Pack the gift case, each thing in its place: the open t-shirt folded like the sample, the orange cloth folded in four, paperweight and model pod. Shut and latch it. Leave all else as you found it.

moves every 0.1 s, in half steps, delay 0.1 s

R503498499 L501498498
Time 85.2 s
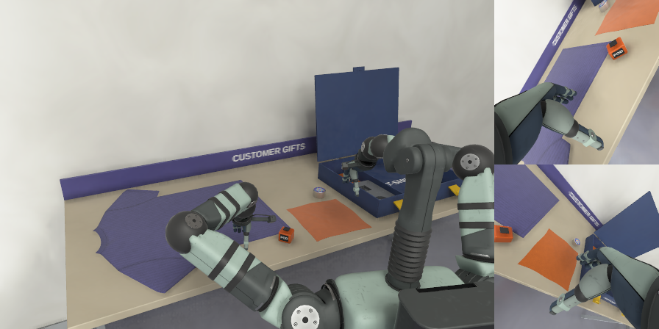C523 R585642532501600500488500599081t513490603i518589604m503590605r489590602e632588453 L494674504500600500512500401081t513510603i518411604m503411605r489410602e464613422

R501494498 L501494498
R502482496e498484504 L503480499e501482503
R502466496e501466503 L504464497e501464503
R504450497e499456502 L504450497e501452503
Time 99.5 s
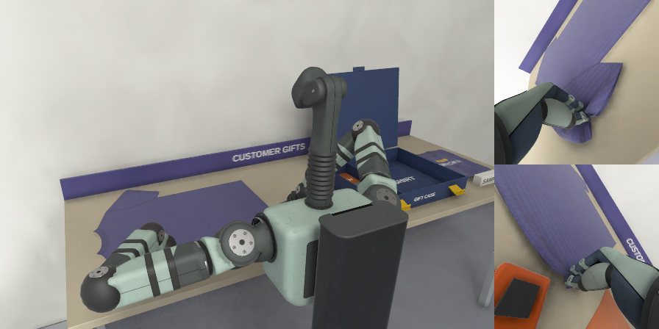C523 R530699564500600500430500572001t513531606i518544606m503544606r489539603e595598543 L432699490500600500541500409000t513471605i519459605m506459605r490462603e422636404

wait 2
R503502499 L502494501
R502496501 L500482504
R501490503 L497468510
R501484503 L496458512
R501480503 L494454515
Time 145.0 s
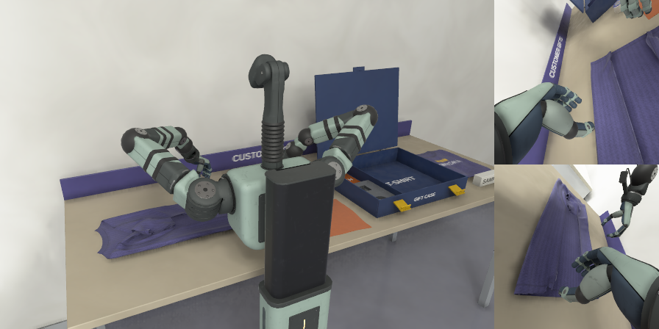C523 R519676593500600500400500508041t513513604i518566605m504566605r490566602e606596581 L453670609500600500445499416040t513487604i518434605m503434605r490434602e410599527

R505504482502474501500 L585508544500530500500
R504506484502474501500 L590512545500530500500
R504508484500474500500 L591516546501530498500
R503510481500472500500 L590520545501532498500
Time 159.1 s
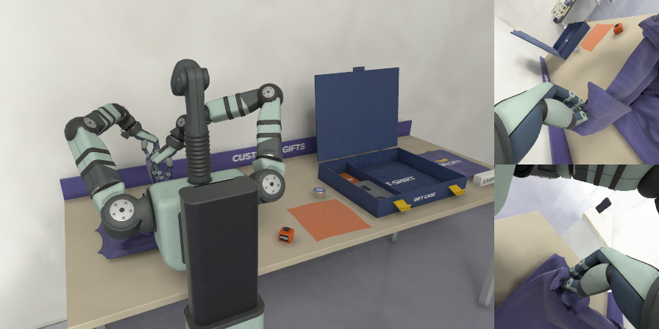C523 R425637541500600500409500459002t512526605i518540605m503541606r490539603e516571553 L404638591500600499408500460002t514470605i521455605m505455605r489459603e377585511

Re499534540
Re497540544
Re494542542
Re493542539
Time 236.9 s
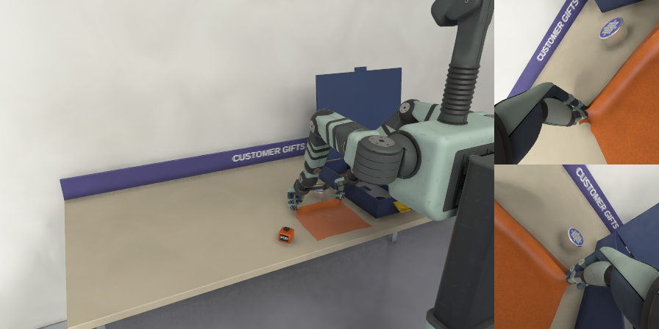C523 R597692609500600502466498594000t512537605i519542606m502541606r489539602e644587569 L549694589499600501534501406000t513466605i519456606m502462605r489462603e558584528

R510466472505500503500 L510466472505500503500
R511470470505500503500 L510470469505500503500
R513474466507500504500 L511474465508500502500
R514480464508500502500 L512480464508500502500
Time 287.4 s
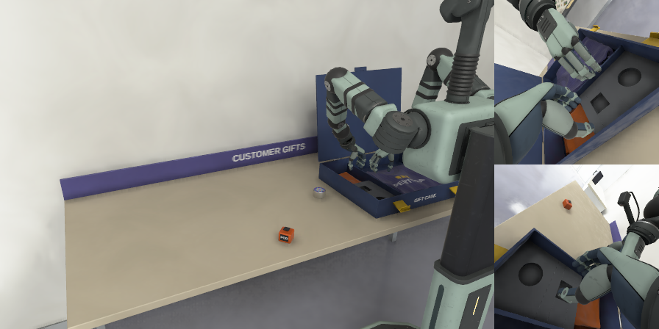C523 R641663613500600500401500484050t512509604i518570605m503571605r489571602e681550614 L614664621500600500413500451046t512490605i518431606m503431605r489431602e575560572

R477498510502512501500t500488500i500510500m500511500r500511500 L427500441500484500500t500509500i500491499m500491500r500491500
R473498508502514501500i500505500 L428500440500484500500
R468500510500516500500i500505500 L431502437498486499500
R459500514500518500500 L431500437500486500500i500499500e447494450
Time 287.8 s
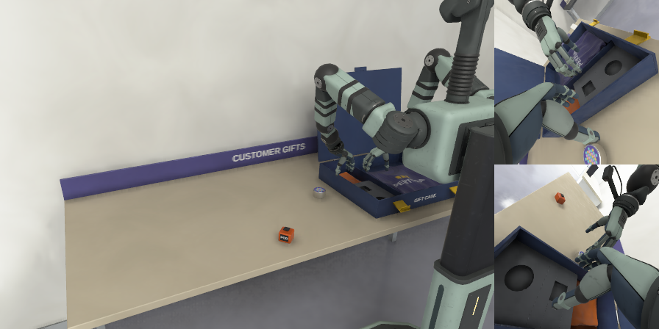C523 R636663616500600500400500492077t512494604i518583605m503584605r489584603e679550613 L599665609500600500419500442070t512502605i518419605m503419605r489419602e564556563

R452502518500520500500 L432502435500484500500
R448502518500520500500 L433502433500484500500
R444502516500518500500 L437504431500484500500
R440502516500518500500 L438504429500484500500
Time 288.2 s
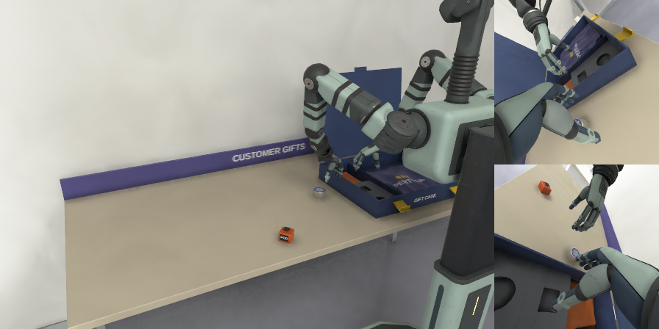C523 R626664619500600500400500506080t512493604i518586605m503585605r489585602e673552611 L584665596500600500426500433072t512503605i518418605m503419605r489418602e554555552

R439504518500518500500 L438502429500484500500
R439504518500518500500 L439504432498486499500
R440506516502518501500 L440504433498486499500
R441506514502518501500 L440506433499484502500
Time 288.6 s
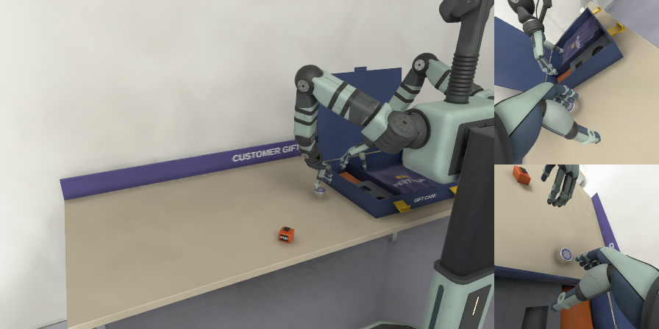C523 R612665623501600500402501519080t512493604i518586605m503585605r489585602e665555608 L571666582501600500434500425072t512503605i518418605m503419605r489418602e546554538

R444506512500518500500e477526497 L440506433499484502500
R448508509499518502500e486532506 L439508434500486500500
R453516507501518503500e488538510 L441514435500486500500
R453524507502516501500e483546507 L441522435500486500500
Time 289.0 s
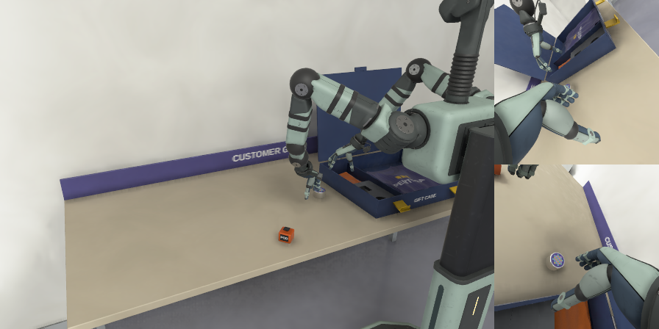C523 R600667626500600499405500532080t512493604i518586605m503585605r489585602e660559607 L558668568501600500442500418072t512503605i518418605m503419605r489418602e541554525

R452530506501514498500e478556504 L442528438500486500500
R451536504500514500500e479564505 L440532437499486502500
R450540501502516501500e483574507 L443536436499486502500
R454542501502516501500e483578502 L447538438500486500500
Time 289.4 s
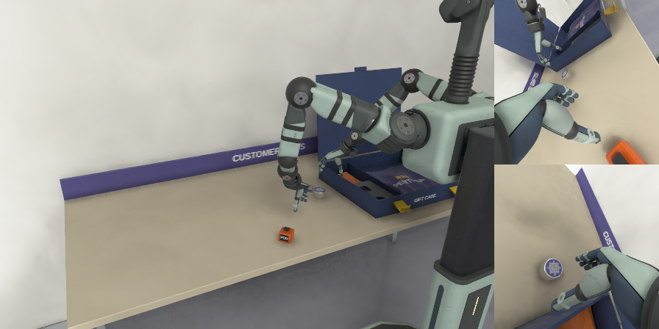C523 R589673627500600499409501543080t512493604i518586605m503585605r489585602e657570608 L545674554500600500451500413072t512503605i518418605m503419605r489418602e537559515

R464536499502512501500e488568498 L456532450500490500500
R476526499500508500500 L468524463499492502500
R488512501 L485510481
hold
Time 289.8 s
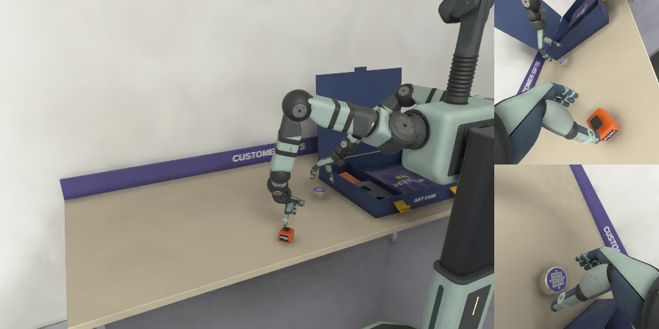C523 R581681627500600500414500551080t512493604i518586605m503585605r489585602e654583608 L535681544500600500458500409072t512503605i518418605m503419605r489418602e534566508

L503498499500500500500
hold
hold
hold
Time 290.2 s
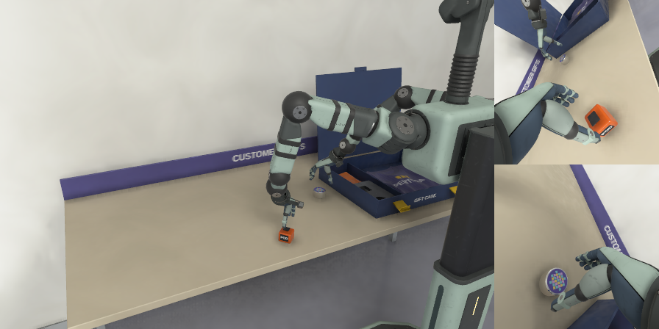C523 R580681627500600500414500551080t512493604i518586605m503585605r489585602e653584608 L534681543500600500459500409072t512503605i518418605m503419605r489418602e534567508

hold
L504496500
R506498501 L506496501
hold
hold
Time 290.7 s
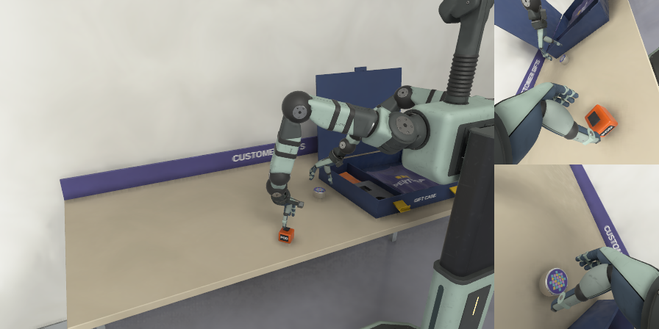C523 R580681627500600500414500551080t512493604i518586605m503585605r489585602e653584608 L535681543500600500459500409072t512503605i518418605m503419605r489418602e534567508

hold
R502504496 L503506499
R502512496e499520502 L504512497
R502520496e504534505 L502520496e496512495
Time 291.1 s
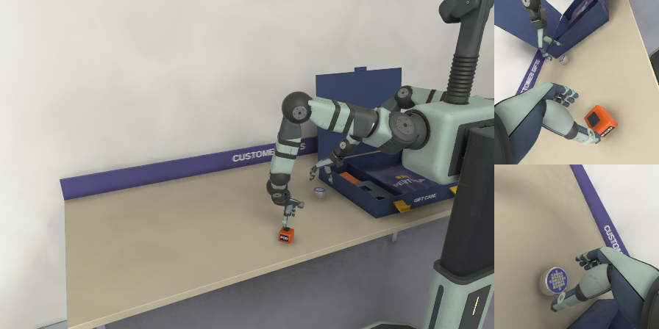C523 R580682627500600500414500551080t512493604i518586605m503585605r489585602e653584608 L535682543500600500459500409072t512503605i518418605m503419605r489418602e534567508

R502526501 L502526496e492532489
R503530499 L502532496e493536487
R501528498502500501500 L501530498
R502530496 L501530498
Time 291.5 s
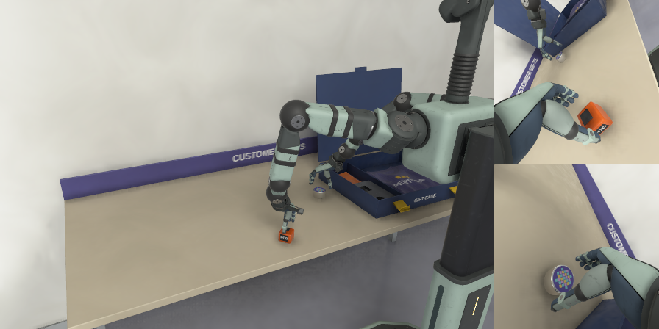C523 R580688627500600500414500551080t512493604i518586605m503585605r489585602e654591609 L534688543500600500459500409072t512503605i518418605m503419605r489418602e533573506

R502528496 L502528496
R503524499 L502524496
R503516499 L503516499
R503508499 L503508499
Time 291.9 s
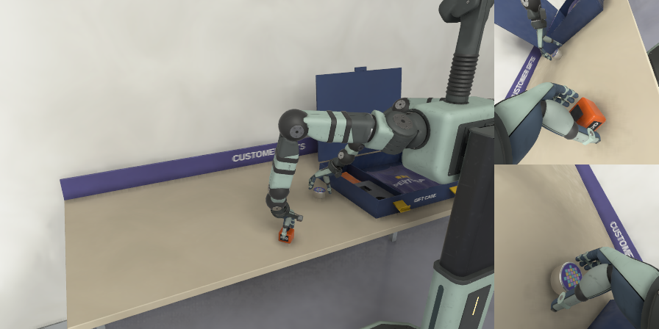C523 R580693627500600500414500551080t512493604i518586605m503585605r489585602e653596607 L534694542500600500459500409072t512503605i518418605m503419605r489418602e532579505

hold
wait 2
Rt500504500i500498500m500496500r500497500 Lt500497500i500504500m500503500r500504500
Rt500507500i500495500m500493500r500494500 Lt500494500i500507500m500507500r500507500
Rt500510500i500492500m500490500r500491500 Lt500491500i500510500m500510500r500510500
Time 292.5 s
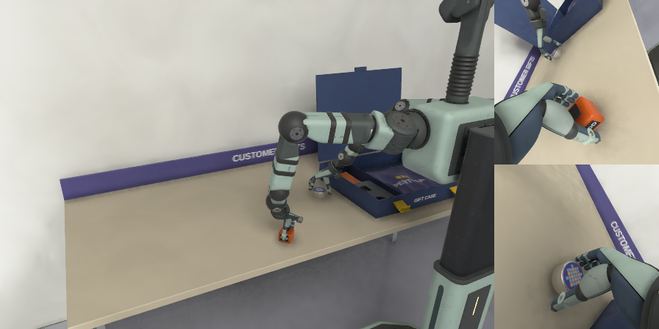C523 R580694627500600500414500551078t512494605i518585605m503584605r489585602e653597607 L534695542500600500459500409071t512502605i518419605m503419605r489419602e532580504

Rt500511500i500490500m500489500r500490500 Lt500490500i500511500m500511500r500511500
Rt500510500i500490500m500495500r500489500 Lt500490500i500511500m500511500r500511500
Rt500505500i500496500r500496500 Lt500491500i500505500m500505500r500505500
Rt500504500i500496500m500502500r500496500 Lt500502500i500505500m500505500r500504500
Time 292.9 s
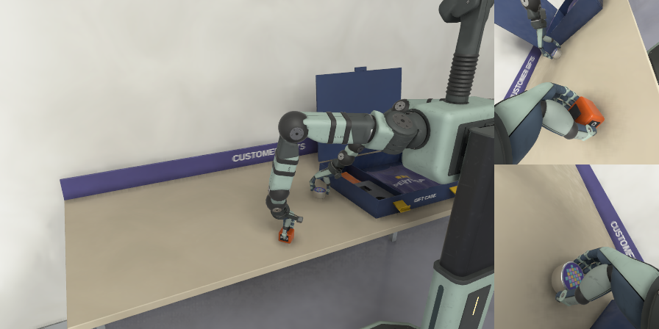C523 R580694627500600500414500551055t513506605i518574606m503573605r489573602e653597607 L534695542500600500459500409047t512491605i518432605m503431605r489432602e532580504

Rt500505500i500498500m500498500r500497500 Lt501491499i500505499m500502499r500501500
Rt501517498i500491499m501494499 Lt501479496i500511498m500505498r501503500
Rt502527495i500485499m501491499 Lt502468493i500514497m500506498r501504499
Rt502529494i499483499m500491499 Lt502471493
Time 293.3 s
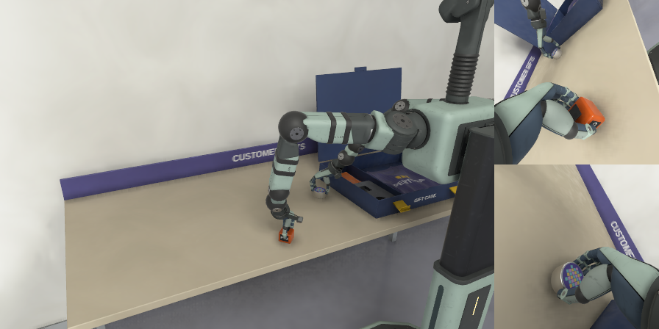C523 R580694627500600500414500551051t513509605i518572605m503573605r489569602e653597607 L534695542500600500459500409044t513490605i518434605m503434605r489434602e532580504

Ri499482498m500489499r500499500 Lt502469492i499519496m501511498
Rt502524495i499483498r500497500 Lt501470492
Rt501521496i500486499m500491499
Rt501518497i500489499m500493499 Lt500472493i500517497m500509498
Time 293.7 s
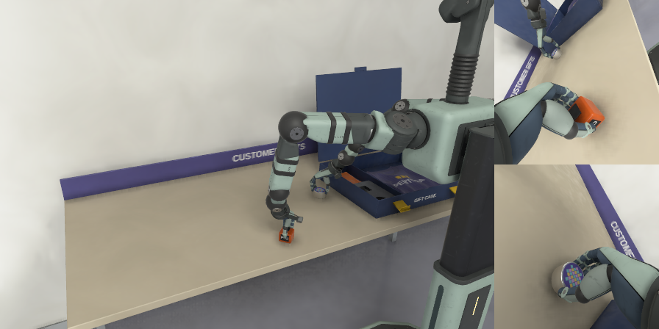C523 R580694627500600500414500551049t513511605i518571605m503572605r489567603e653597607 L534695542500600500459500409042t513489605i517434605m504434605r490434602e532580504

R504490497t501514498i500492499m500494499r500498499 L503490499t500476495i500514498m500508499r500503500
R504478497t500512498 L503480499t500479496i500513498m500507499
R503460499t500511499i499493500m501495500 L503468499t499481497i500512498m500506499r500502500
R502444501t500511499 L504456497t499483497i500511498
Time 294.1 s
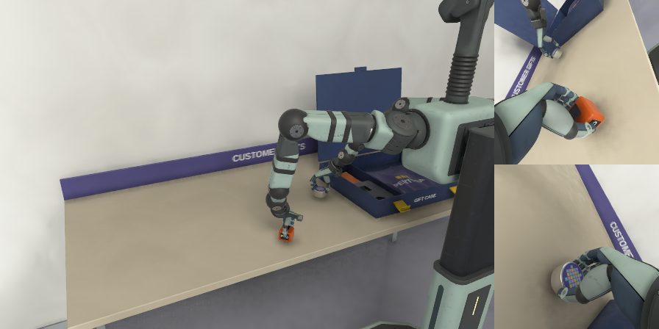C523 R580692627500600500414500551050t513509605i518571605m503572605r489566602e653596607 L534693542500600499459500409043t513489605i518434605m503434605r490434602e532579505

R504432497r501500500 L504452497t499483498i500510499
R507428495t500514498i500492499m500495499 L503454499500498500500
R513428493t500517498i500491499m500494499 L504460502500496500500t500479496i499512498
R520432492500498500500r500499500 L504464505502494501500t501475495i499513498m500507499r500503500
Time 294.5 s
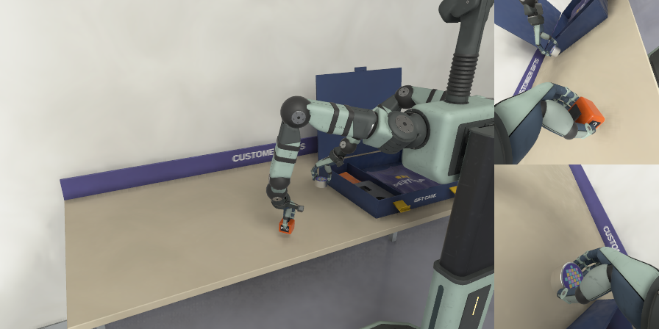C523 R580679627500600500414500551050t513509604i518571605m503571605r490566602e654584609 L534684543500600500460500408043t512490605i518435605m503434605r490434602e533570507

R525442486t501516498e523452512 L507468508502494501500t501474494i499514497m500508498
R532460485498496499500t501515498i499492500m500495499 L510472512500492500500
R539474482498496499500t501514498 L511474522500492500500t501475495m501508498r500504499
R549484480500496500500 L517478532500492500500t501476495
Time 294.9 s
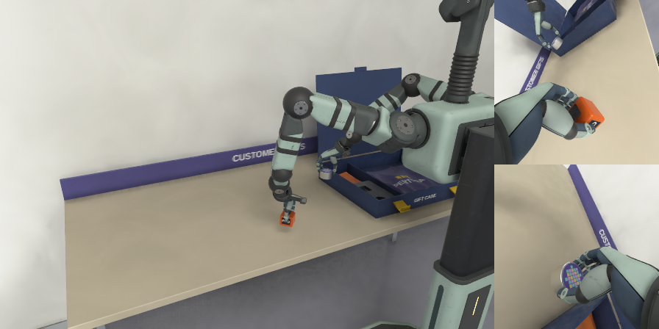C523 R586669624500600500413500549049t513509604i518571605m503572605r489566602e660573612 L535678545500600500465500406042t512490604i517435605m503434605r489434602e535564508

R558486476500496500500 L519480541500490500500t501477496i500513498
R568488474500494500500 L522482548500490500500t501478496i500512498m500507499r500503500
R570490474t500515498 L524482549500490500500t501479496
R570492474500496500500 L525484547500490500500t500480497i500511499m500506499
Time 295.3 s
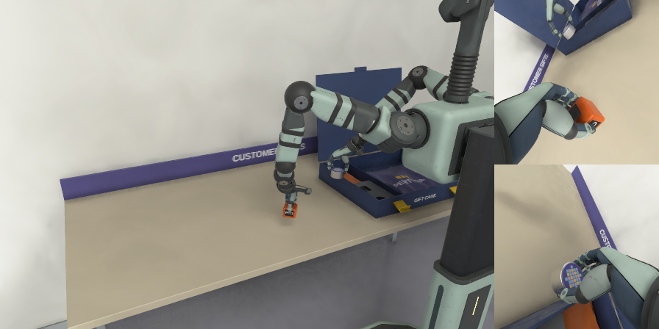C523 R598666620500600500411500546049t513510604i518571605m503572605r489566602e667567615 L539674554500600500471500404043t512490605i517435605m503434605r489434602e536560511

R568494473500496500500 L522484543502490501500e502496513
R566496473498496499500 L520486540502492501500t500481497i500511498e503496511
R564498473498496499500 L520488535500492500500e503496515
R567500472500496500500 L519488533500492500500e503496520
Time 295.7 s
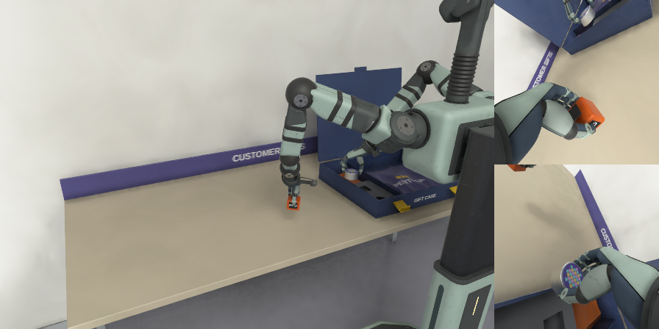C523 R611666614500600500410500544049t513510604i518571605m503572605r489566602e675562617 L543671563500600501477501403043t512490605i518435606m503435606r489434602e537559514

R568500470500496500500 L520488531500492500500t500479496e503496520
R568500470500496500500 L520490531499492502500t501478496i500512498e503498520
R568502470500496500500 L518492530499492502500t501477496e503498520
R564504473500496500500 L517492527502492501500m500507498e503498520
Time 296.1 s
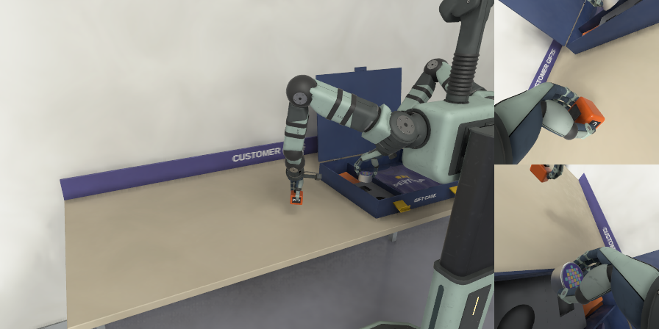C523 R625666608500600500409500541049t513510604i518571605m503572605r489566602e683561620 L546670570500600500483500401043t512490604i518435605m503434606r489434602e538558518

R559506474500496500500 L517492524502492501500e504498518
R551506477500496500500 L516492522500494500500
R544514480 L513494518500494500500
R540530485500496500500 L510496516500494500500
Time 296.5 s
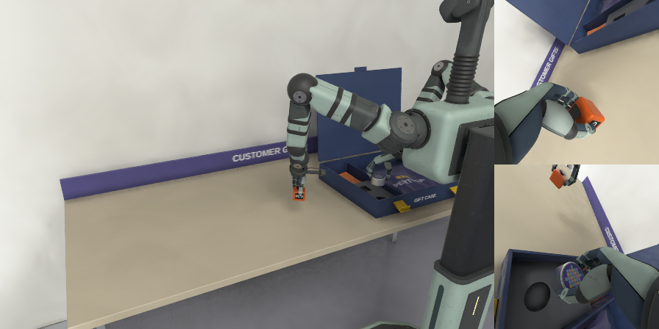C523 R636668604500600500408500538049t513510604i518571605m503572605r489566602e692563622 L549668576500600500488500401043t512490604i518435605m503435605r489434602e539557521

R532546487 L507496513
R520556492 L508496511500498500500t501476495
R511554497500498500500 L505498507
R506544497
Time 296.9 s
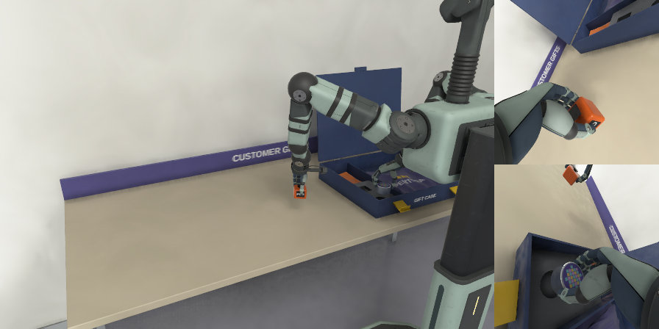C523 R641678602500600500407500536049t513510604i518571605m503572605r489566602e697573626 L550668578500600500491500400043t512490604i518435605m503435605r489434602e539557524

R504528497500500500500 L502498501
hold
R501500498 Lt500477496
hold
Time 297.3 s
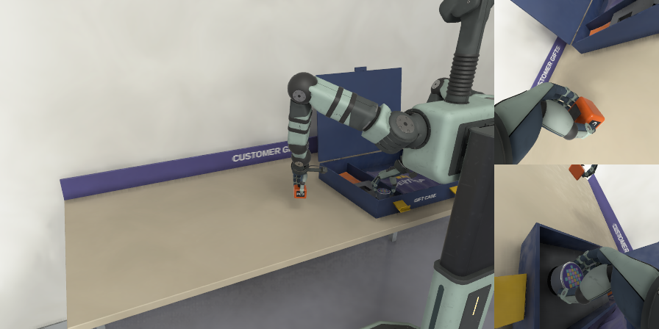C523 R642683601500600500407500536049t513510604i518571605m503572605r489566602e697581627 L550668579500600500491500400043t512490604i518435605m503434605r489434602e539557524

Lt500478496
Lt500479497m501506499
R500500500
R500504500
R500506500e504508502
R500506500 Lt501477496
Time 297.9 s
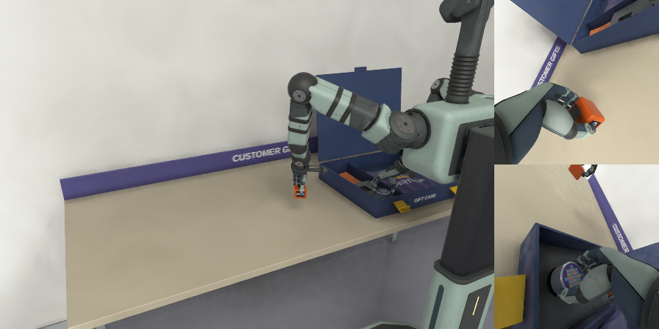C523 R641684602500600500407500536049t513510604i518571605m503572605r489566602e697581627 L550668579500600500491500400043t512490605i518435605m504434605r489434602e539557524

R503508499
R504508497
R503508499
R502506501
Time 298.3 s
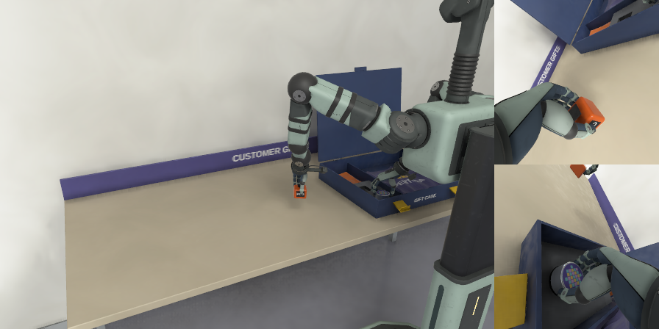C523 R641686602500600500407500536049t513510604i518571606m503572605r489566602e697583627 L550668579500600500491500400043t512490605i518435605m504434606r489434602e539557524

R503508499
R504508497 Lt501476495m500507498r501504499
R502508496
R501506498
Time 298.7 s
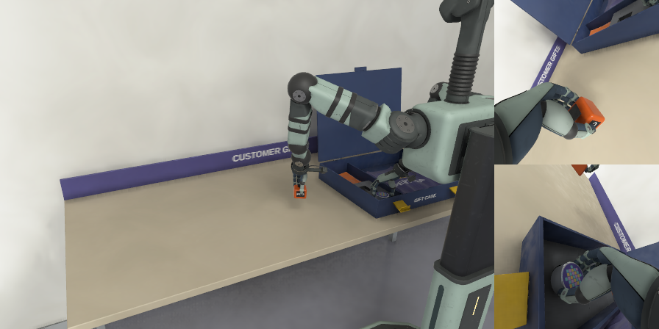C523 R641688602500600500407500536049t513510604i518571606m503572605r489566602e697585627 L550668579500600500491500400043t512490605i518435605m504434605r489434602e539557524

R503506499 Li499513497
R503504499
R503504499
R503502499
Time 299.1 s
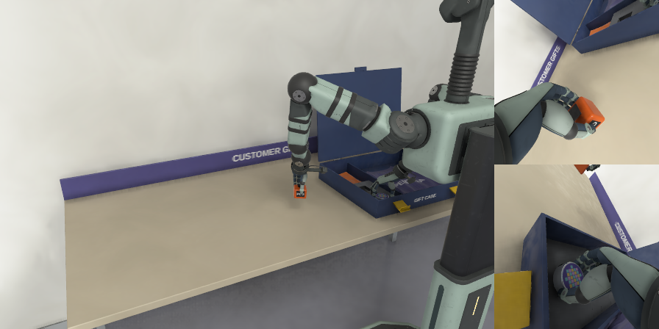C523 R641689602500600500407500536049t513510604i518571605m503572605r489566602e697587627 L550668579500600500491500400043t513490605i518435605m503435605r490435602e539557524

R503504499 Lt501475495
hold
R503498499 Li500514498
hold
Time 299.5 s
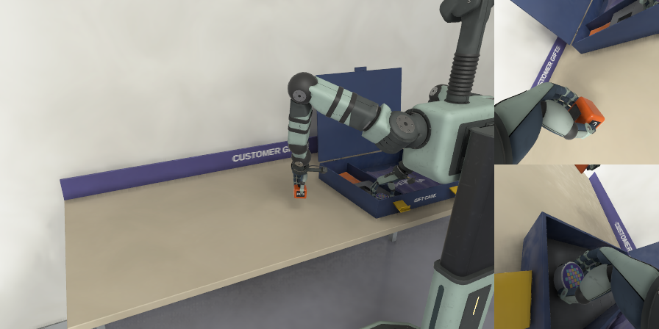C523 R641690602500600500407500536049t513509604i518571605m503571605r489566602e697587627 L550668579500600500491500400043t513490605i517435605m503435605r490435602e539557524

hold
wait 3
Rt499512499i500494500m500496499r500500501
Rt500504500i500498500m500498500r500500501 Lt501476496i500513498r500503499
Rt500499500i500501500m500501500r500500499
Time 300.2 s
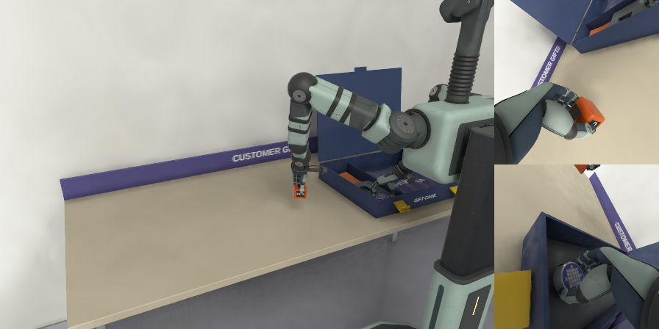C523 R641690602500600500407500536050t513509604i518571606m503572605r489566602e697587627 L550668579500600500491500400043t513490605i518435605m503435605r490435602e539557524

Rr500501499
Rt500499500i500501500m500501500 Lt501478496i499512498
Ri500501500m500501500r500502500 Lm500506499r500502500
Rt500497500i500503500m500503500r500503500
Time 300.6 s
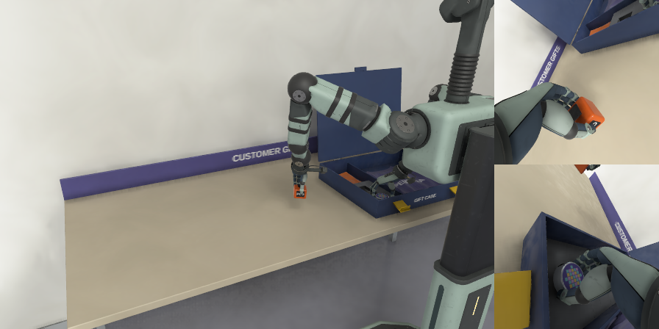C523 R641690602500600500407500536053t513507604i518573605m503573605r489567602e697587627 L550668579500600500491500400043t513490605i518435605m503435605r490434602e539557524

Rt500493500i500506500m500505500r500508500 Lt501477496
Rt500494500i500505500r500509500
Ri500502500m500502500
Rt500499500i500499500
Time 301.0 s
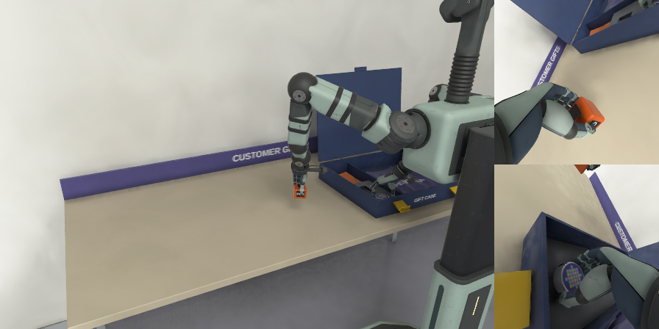C523 R641690602500600500407500536064t513502604i518578606m503578605r489575602e697587627 L550668579500600500491500400043t513490605i518435605m503434605r490434602e539557524

hold
hold
R504482497 L504496500
R501462498 L508496502500498500500
R501440498 L515496506500496500500
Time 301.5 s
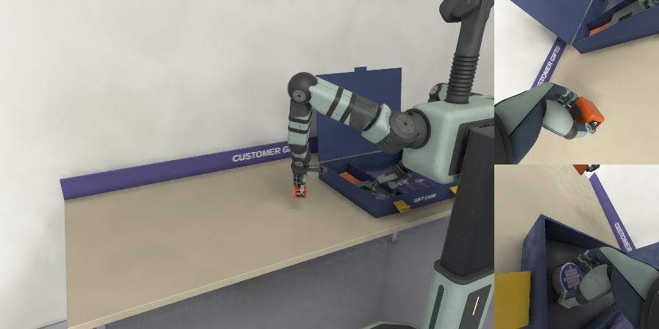C523 R641687602500600500407500536064t513501604i518577606m503578605r489577602e697586627 L551668579500600500491500400043t513490605i518435605m503434605r490434602e539557525

R503428499 L522496509500496500500
R507422508501506503500 L532494517499496502500
R513422518501510503500 L541494521499494502500
R519424528501512503500 L553494528500492500500
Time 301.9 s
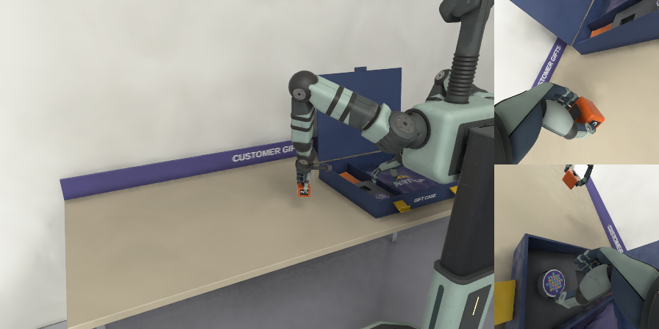C523 R642673603499600500408499539064t513501604i518577606m503578605r489577602e699572625 L555668582500600500495500400043t513490605i518435605m503434605r490434602e541556528

R523428537503514504500 L559492533500492500500
R526432541503514506500 L561494534502492501500
R525434543503514506500 L561494534502490501500
R524436544505514507500e566458469 L561496534500490500500
